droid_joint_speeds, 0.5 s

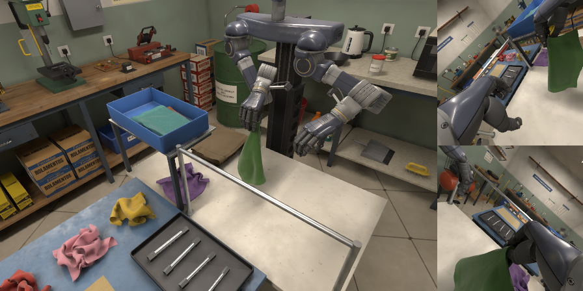R joints -77 49 25 87 -47 -76 20, 454 212 307, 33 11 -94, 90 28 35, 0, tips 16 39 125, 22 51 126, 3 47 125, -13 47 121, -28 49 109. L joints 93 72 -65 91 101 -76 -38, 439 436 311, 15 -9 -98, -85 50 -18, 62, tips 15 -8 124, 21 -85 125, 4 -85 125, -12 -86 121, -28 -88 109. Torso joints 627. Base. Camera 1129 740 845, -55 -59 -58, -71 70 -5

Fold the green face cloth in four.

[0.00, 0.00, 0.00, 0.00, 0.00, 0.00, 0.00, 1.00, 0.000, 0.000, 0.000, 0.000, 0.000, 0.000, 0.000, 0.000, 0.000, 0.000, 0.000, 0.000, 0.000, 0.000, 0.000, 0.00, 0.00, 0.00, 0.00, 0.00, 0.00, 0.00, 0.35, 0.000, 0.000, 0.000, 0.000, 0.000, 0.000, 0.000, 0.000, 0.000, 0.000, 0.000, 0.000, 0.000, 0.000, 0.000, 0.000, 0.000, 0.000, 0.000]
